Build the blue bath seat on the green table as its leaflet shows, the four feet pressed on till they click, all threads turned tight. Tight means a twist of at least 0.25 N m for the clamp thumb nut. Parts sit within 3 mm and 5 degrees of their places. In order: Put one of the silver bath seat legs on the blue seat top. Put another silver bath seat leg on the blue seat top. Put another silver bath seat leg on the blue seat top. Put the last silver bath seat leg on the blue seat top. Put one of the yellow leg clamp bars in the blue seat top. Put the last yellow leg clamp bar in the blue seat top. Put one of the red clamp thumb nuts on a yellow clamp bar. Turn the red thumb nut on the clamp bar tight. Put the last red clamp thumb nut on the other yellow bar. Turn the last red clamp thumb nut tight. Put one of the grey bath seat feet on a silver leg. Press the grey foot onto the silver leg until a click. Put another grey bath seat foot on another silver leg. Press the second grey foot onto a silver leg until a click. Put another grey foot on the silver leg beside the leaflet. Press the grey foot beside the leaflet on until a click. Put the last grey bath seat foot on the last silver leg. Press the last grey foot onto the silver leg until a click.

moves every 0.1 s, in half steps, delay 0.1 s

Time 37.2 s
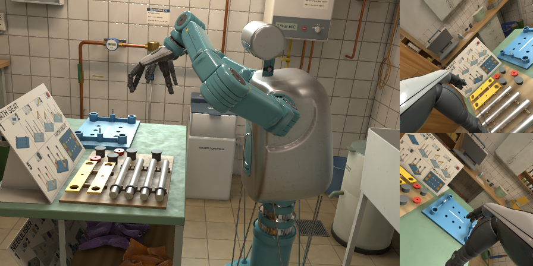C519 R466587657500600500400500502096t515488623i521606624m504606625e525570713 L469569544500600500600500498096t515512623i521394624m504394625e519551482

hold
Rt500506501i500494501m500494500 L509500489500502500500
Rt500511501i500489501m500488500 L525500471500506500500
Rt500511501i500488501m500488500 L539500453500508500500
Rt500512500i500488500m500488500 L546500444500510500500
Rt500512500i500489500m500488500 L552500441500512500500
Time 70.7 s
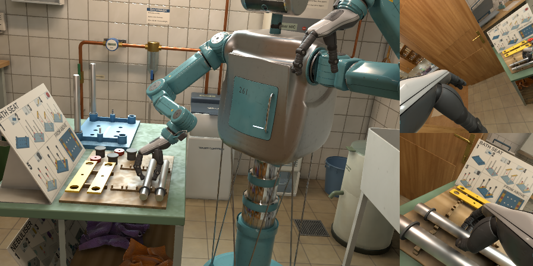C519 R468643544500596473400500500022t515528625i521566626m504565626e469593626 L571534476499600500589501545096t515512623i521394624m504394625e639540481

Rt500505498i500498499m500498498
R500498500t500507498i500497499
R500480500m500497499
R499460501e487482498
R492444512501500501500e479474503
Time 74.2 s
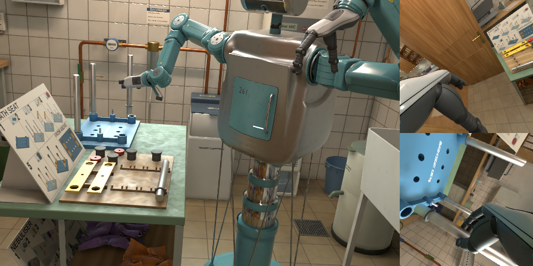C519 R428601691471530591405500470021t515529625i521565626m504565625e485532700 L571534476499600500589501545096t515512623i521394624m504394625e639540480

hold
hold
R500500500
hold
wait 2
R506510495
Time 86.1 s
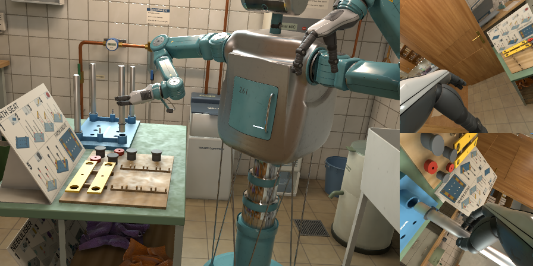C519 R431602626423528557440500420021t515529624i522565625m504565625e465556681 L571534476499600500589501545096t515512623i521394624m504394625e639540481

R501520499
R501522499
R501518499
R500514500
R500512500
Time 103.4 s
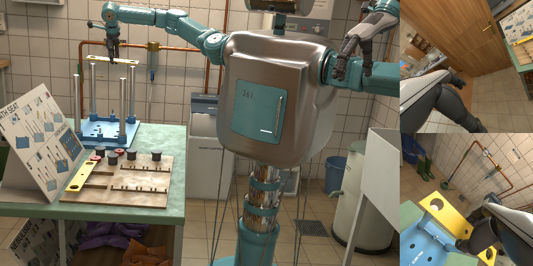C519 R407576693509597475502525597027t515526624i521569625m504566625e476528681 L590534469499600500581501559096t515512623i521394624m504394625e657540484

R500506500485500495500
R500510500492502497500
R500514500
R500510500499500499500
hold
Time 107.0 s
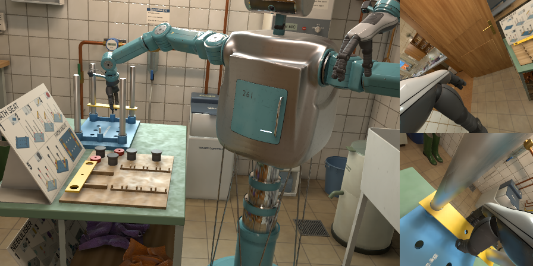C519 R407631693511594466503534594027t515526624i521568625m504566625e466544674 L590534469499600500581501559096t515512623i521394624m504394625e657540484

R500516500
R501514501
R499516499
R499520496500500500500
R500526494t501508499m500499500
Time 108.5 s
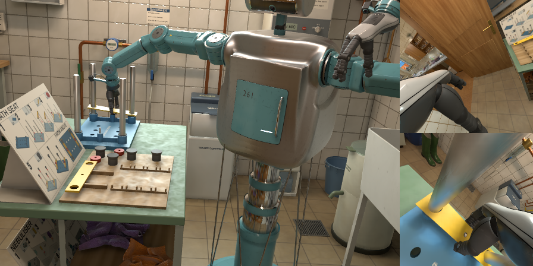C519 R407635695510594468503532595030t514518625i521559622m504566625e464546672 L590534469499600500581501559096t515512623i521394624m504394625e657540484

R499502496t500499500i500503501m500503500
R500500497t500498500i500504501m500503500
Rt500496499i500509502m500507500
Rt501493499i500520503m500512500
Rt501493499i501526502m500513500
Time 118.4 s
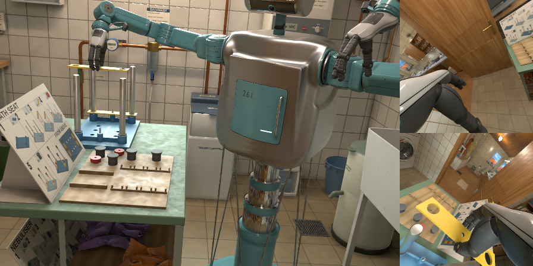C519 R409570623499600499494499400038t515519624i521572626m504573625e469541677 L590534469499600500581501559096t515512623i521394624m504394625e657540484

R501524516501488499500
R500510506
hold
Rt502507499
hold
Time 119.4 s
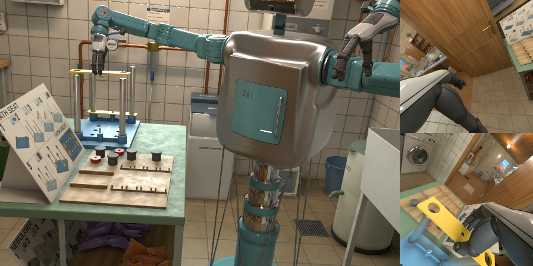C519 R409575626499600500502500400038t516519625i521572626m504573625e469541677 L590534469500600500581501559096t515512623i521394624m504394625e657540484

R500514500
R500510500
R500508500t499507499
R500508500
R500506500
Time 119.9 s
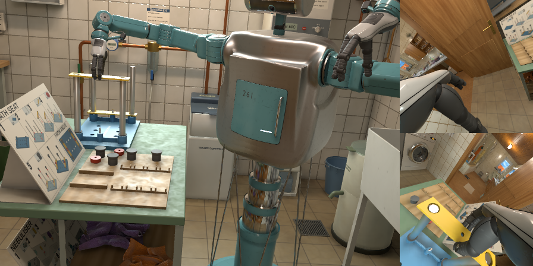C519 R408579626498600500502500400038t515519624i521572626m504573625e470541678 L590534469500600500581501559096t515512623i521394624m504394625e657540484

R500504500
hold
hold
hold
R500518500
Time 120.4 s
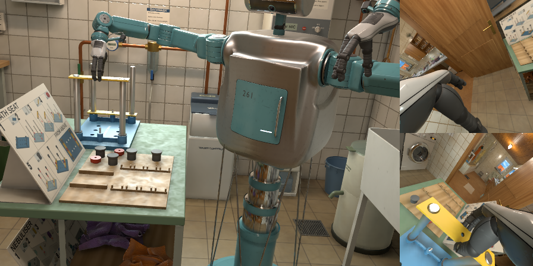C519 R408580626498600500502500400038t515519624i521572626m504573625e470541678 L590534469500600500581501559096t515512623i521394624m504394625e657540484

R500540500
R500564500
R500578500
R500594500
R500604500
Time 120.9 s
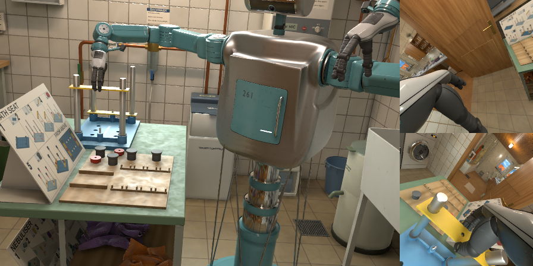C519 R408595626498600500502500400038t515519624i521572626m504573625e470542678 L590534469500600500581501559096t515512623i521394624m504394625e657540484

R501608501
R501606501
R500594500
R499580501
R499560501
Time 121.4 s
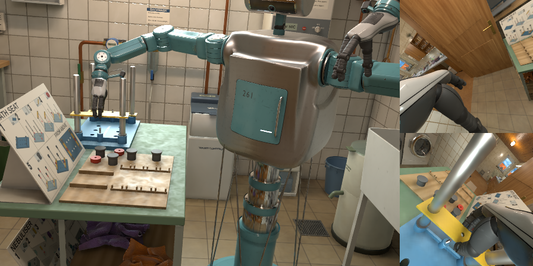C519 R408624626498600499502499400038t515519624i521572626m504573625e465545673 L590534469500600500581501559096t515512623i521394624m504394625e657540484

R500544500
R501530499
R501522501
R500518500
R500520500
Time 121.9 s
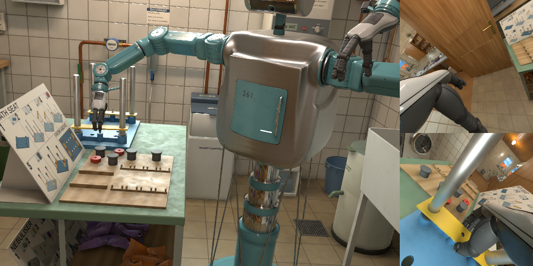C519 R408632626498600499502500400038t515519624i521572626m504573625e462547670 L590534469500600500581501559096t515512623i521394624m504394625e657540484

R500520500
R500516500
R500510500
hold
hold
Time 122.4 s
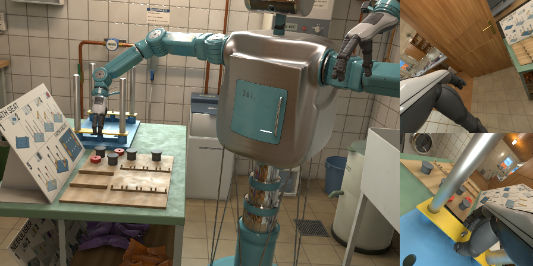C519 R408636626498600499502499400038t515519624i521572625m504573625e461548668 L590534469499600500581501559096t515512623i521394624m504394625e657540484

Rt502507499i499495499
Rt501505499i499496499
Rt500502500i500499500m500499500
R500498500t500499500i501500500m500501500
R500482500t500499500i501501500m500502500
R500462500t500498500i500502500m500502500
R500440494500502500500t500498500i500503500m500503500
R498426486500506500500t500497500i500505500m500504500
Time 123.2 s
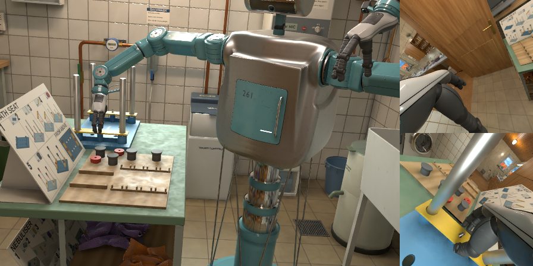C519 R408628626498600500502500400043t515517624i521574626m504575625e464546672 L590534469500600500581501559096t515512623i521394624m504394625e657540484

R496414472501510501500t500498500i500504500
R496406460501516501500t500499500e519492523
R503406451500520503500
R516414444500524503500
R537428436501530501500
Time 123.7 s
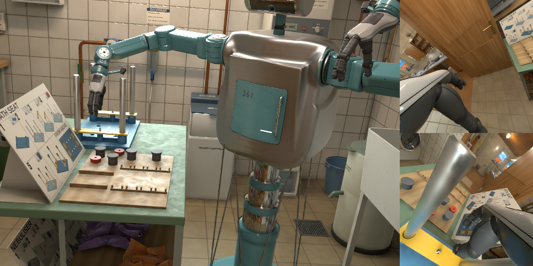C519 R408607617495600501489500401048t515515624i521578626m504578625e469543677 L590534469500600500581501559096t515512623i521394624m504394625e657540484

R554442431501532501500
R568462432500534503500
R578482437500534503500
R576508447500532503500
R567530457500530503500
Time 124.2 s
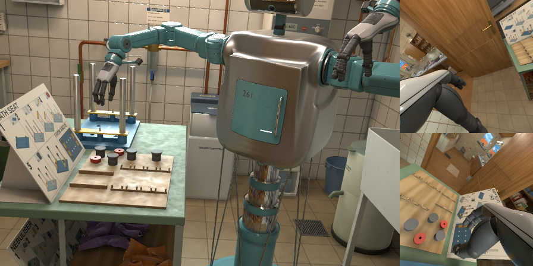C519 R426597599493600505458501409048t515515624i521578626m504578625e473538681 L590534469500600500581501559096t515512623i521394624m504394625e657540484

R551560472500528503500
R537584487500524503500e486514491
R524598500499520501500e484520488
R512600508499516501500e481520485
R504596516500514500500
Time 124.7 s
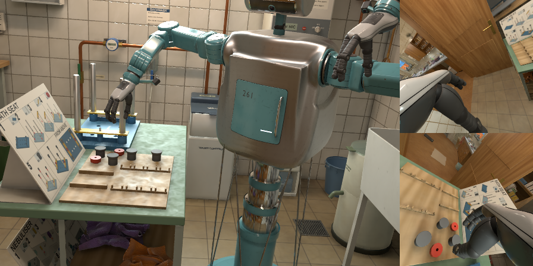C519 R435616595492600506442500419048t515515624i521578626m504578625e469541677 L590534469500600500581501559096t515512623i521394624m504394625e657540484

R499586517501510501500
R498570515501506501500
R498554513501504501500
R497530508500504500500
R497510503
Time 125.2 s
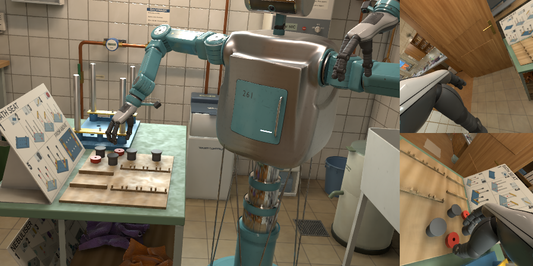C519 R435635599492599507436500423048t515515624i521578626m504578625e465545673 L590534469500600500581501559096t515512623i521394624m504394625e657540484

hold
hold
hold
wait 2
Re496492496 Le501500499
hold
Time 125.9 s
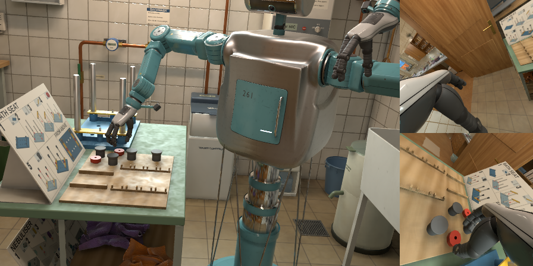C519 R434635599492599507435500424048t515515624i521578626m504578625e465544673 L590534469499600500581501559096t515512623i521394624m504394625e657540484

hold
hold
hold
hold
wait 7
R499514501
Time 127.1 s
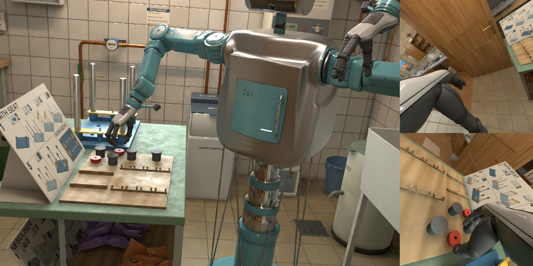C519 R434635599492599507436500424048t515515624i521578626m504578625e465544673 L590534469499600500581501559096t515512623i521394624m504394625e657540484

R496528501
R497536500499500501500
R499536501
R500530500
R501524501
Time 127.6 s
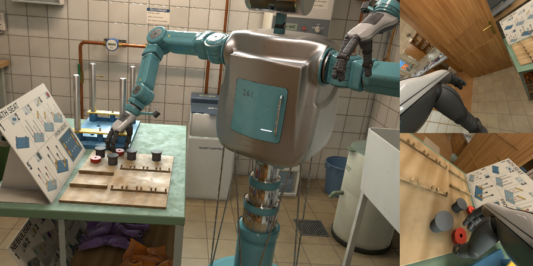C519 R434644599491599507436499424048t515515624i521578626m504578625e462547669 L590534469500600500581501559096t515512623i521394624m504394625e657540484

R500514500
hold
R500500500
hold
Rt500504500i500497500m500497500
Rt500506500i500495500m500495500
Ri500495500m500495500
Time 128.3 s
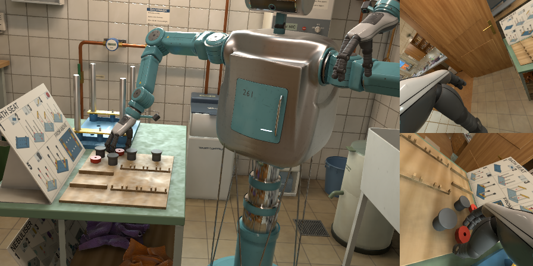C519 R434645599491599507435500424043t515518625i521576626m504576625e461548668 L590534469500600500581501559096t515512623i521394624m504394625e657540484

Rt500505500i500495500m500495500
Rt500504500i500495500m500495500
Rt500504500i500494500m500495500
Rt500501500i500499500m500495500
Rt500502500i500498500m500499500
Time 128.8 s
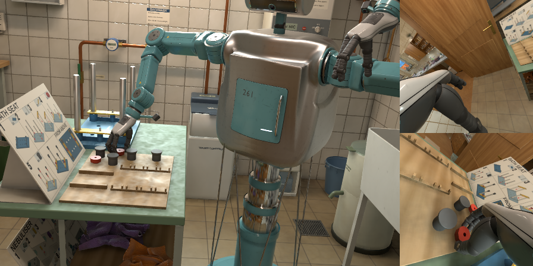C519 R434645599491599507435500424033t515521625i522570626m504569626e461548668 L590534469500600500581501559096t515512623i521394624m504394625e657540484

Rt500506499i499496499
Rt501509498i499495499m500499499
R500498500t501509498i500494499m500497499
R500480500
R500460500
R500438500
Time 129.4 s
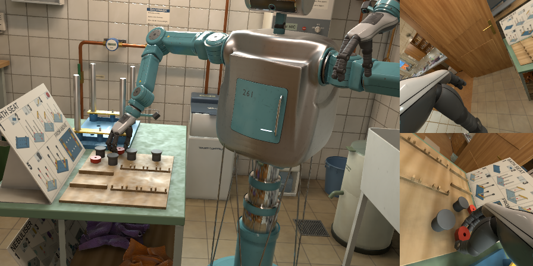C519 R434641599491599507435499424031t515523624i522569626m504569625e463546670 L590534469500600500581501559096t515512623i521394624m504394625e657540484

R500420500500498500500
R497404503500496500500
R497394506500494500500
R495390507501492499500e541464536
R493392510501490499500
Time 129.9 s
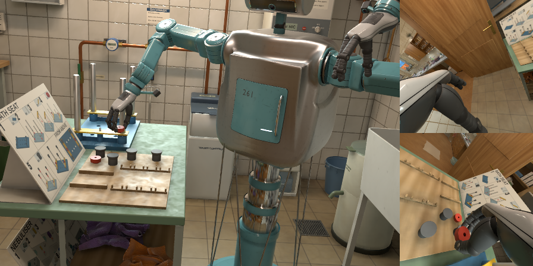C519 R433616601491599507438500421031t515523624i522569626m504569625e472537680 L590534469500600500581501559096t515512623i521394624m504394625e657540484

R482394516499486499500
R472400523499482499500
R459414532500476500500e528480515
R447434540501472499500e515498511
R436464548500468500500e500516503
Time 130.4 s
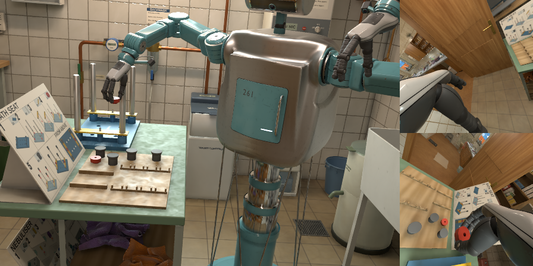C519 R423590609490599505456500410031t515523624i522569626m504569625e480530685 L590534469499600500581501559096t515512623i521394624m504394625e657540484

R431498555500464500500
R437536555500464500500
R448564550500464500500
R463586542500466500500
R476596536501470501500
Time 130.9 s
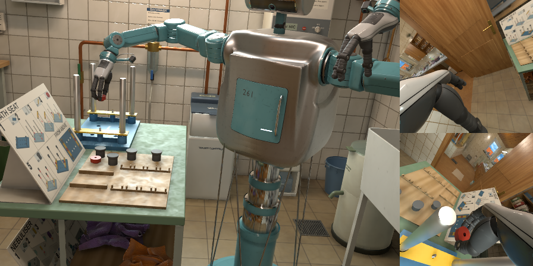C519 R410602621490600501483500401031t515523624i522569626m504569625e474538682 L590534469499600500581501559096t515512623i521394624m504394625e657540484

R488598528501474501500
R496592522501480501500
R501576516501484501500
R502558511501488501500
R503532506
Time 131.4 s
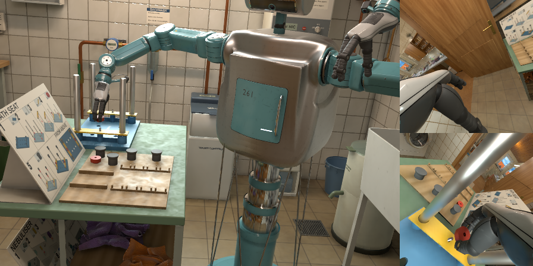C519 R409624627490599500501500400031t515523624i522569626m504569625e468543676 L590534469499600500581501559096t515512623i521394624m504394625e657540484

R501512501500498500500
hold
R500500500
R500500500
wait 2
R501508499
R500514497
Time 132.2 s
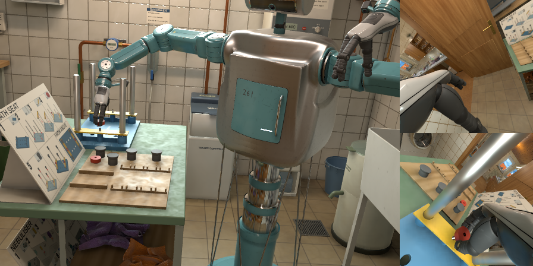C519 R409626626490599500502500400031t515523624i522569626m504569625e467544675 L590534469500600500581501559096t515512623i521394624m504394625e657540484

R499516499
R500512500
R500510500
R500510500
R500512500
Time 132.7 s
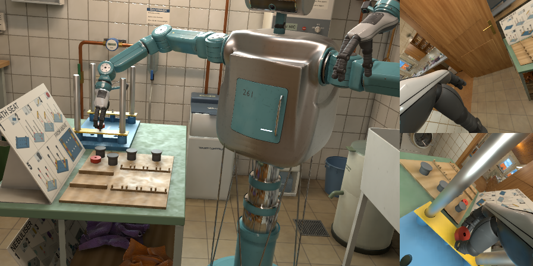C519 R409629626490599500502500400031t515523624i522569626m504569625e466545674 L590534469500600500581501559096t515512623i521394624m504394625e657540484

R500510500
hold
hold
hold
R496500501498528480500t500509498i499493498
R491500502495560459500t500515497i499489497m500496499
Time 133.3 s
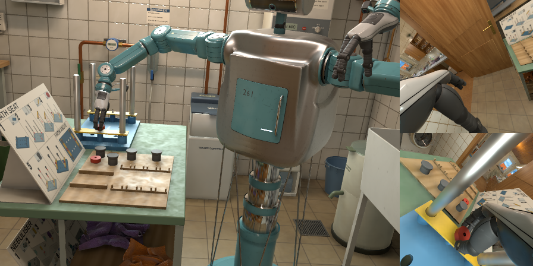C519 R409630626491600500500500400031t515523624i522569626m504569625e465545673 L590534469499600500581501559096t515512623i521394624m504394625e657540484

R491500502491580454500t501517496i499488496m500494498
R493500504487584463500
R496500504491556478500t503517497i499488497
R497498503495522491500t503517496
R499498501499504499500
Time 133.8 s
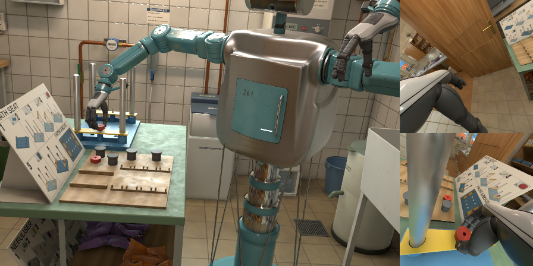C519 R408630626519597487444500417030t514523624i522569626m504568625e466544674 L590534469499600500581501559096t515512623i521394624m504394625e657540484

hold
hold
R500500500503494503500t502513497i499491497m501497499
R501500499505482509500t500504499i500497499m500499499
R504498499508446520500t500499500i500501500m500501500
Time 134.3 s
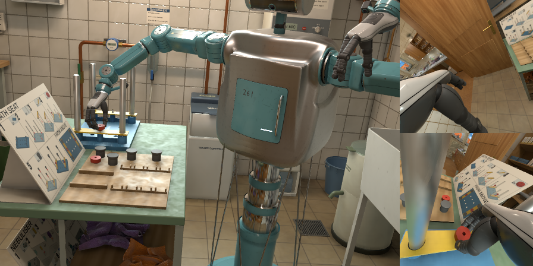C519 R408630626517598490449500414031t516523624i521569625m504568624e466544674 L590534469500600500581501559096t515512623i521394624m504394625e657540484

R506498497509412530500t499499500i500501500m500501500
R507500499506392533500t499498500i500501500m500502500
R507500502502388531500t499497500i500501500m500502500
R504502504493386528500i500502500m500502500
R501502504488386525500m500502500
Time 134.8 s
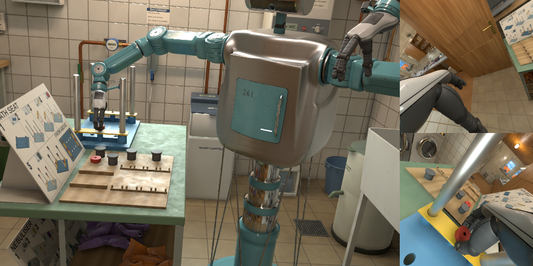C519 R409630627494600498528500404036t515520624i522572626m504571625e459548665 L590534469500600500581501559096t515512623i521394624m504394625e657540484

R501502507478390529500t500499500
R502502509469402531500i500501500
R503502506475440520500
R501502501491476508500t500501500
R499502499499496501500
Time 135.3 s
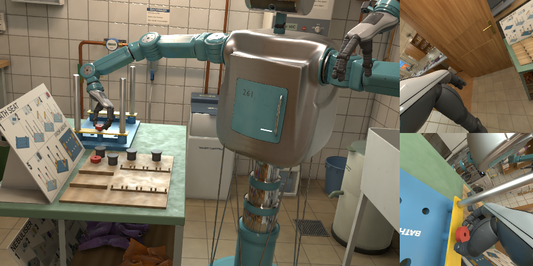C519 R409630627484594470587500451039t515519624i522574626m504573625e455552658 L590534469500600500581501559096t515512623i521394624m504394625e657540484

R499500499i500499500
hold
Rt500503500i500496500m501498501
R500500500503502500500t500505500i500494500m501496501
R500500500504504499500t500505500i500494500m500496500
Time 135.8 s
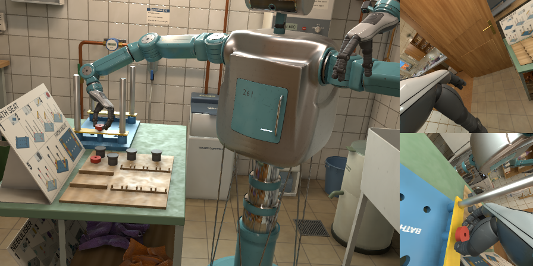C519 R409630627483594471587500451033t515522625i522571626m504571626e455552658 L590534469500600500581501559096t515512623i521394624m504394625e657540484

R499500499504508499500t501500500i499499500m500494500
R499500499507516496500t501506499i499495499m500498499
R499498496518550484500t501512497i499491497m500497498
R496498493527584473500t502517496i499488497m500496498
R496498493522604471500t502514496
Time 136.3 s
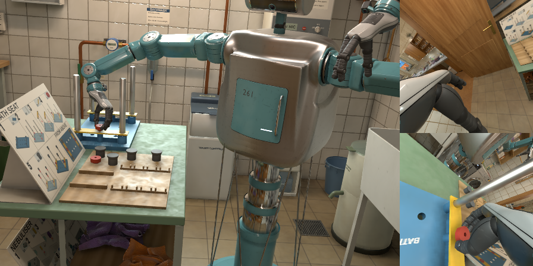C519 R409630627489599492558500419030t515524624i521570626m504570625e456550661 L590534469500600500581501559096t515512623i521394624m504394625e657540484

R497498494514612474500t502515497m500495499
R497498497507614472500i500487497
R496498498501614469500
R493498501494612464500t502515496
R493498504487602463500
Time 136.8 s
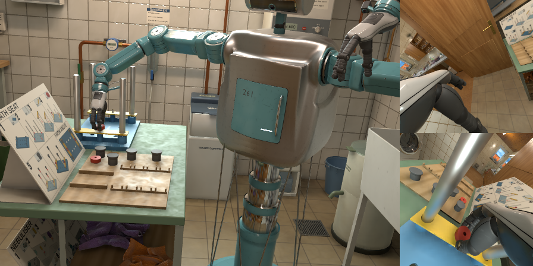C519 R409630626510599496470500405030t514524624i522569626m504569625e464544672 L590534469500600500581501559096t515512623i521394624m504394625e657540484

R496498504488564475500
R499498501495524491500
R500498500499504499500
hold
Rt503512498i499491498m500498500
R500498500503494503500t501504500i499497500m500499500
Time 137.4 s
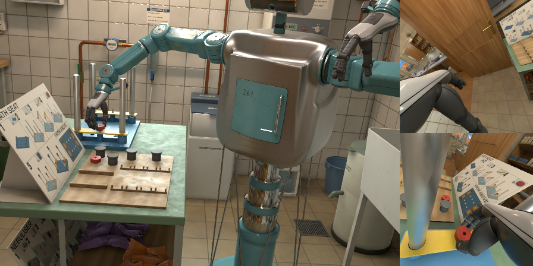C519 R408630626519597487444500417030t513524624i522570626m504569625e465543673 L590534469500600500581501559096t515512623i521394624m504394625e657540484

R501498499505482509500t500499500i500501500m500501500
R504498496508446520500t500499500i500501500m500501500
R506500497509412530500t499498500i500501500m500502500
R507500499506392533500t499498500i500502500m500502500
R506500500502388531500t499498500m500503500
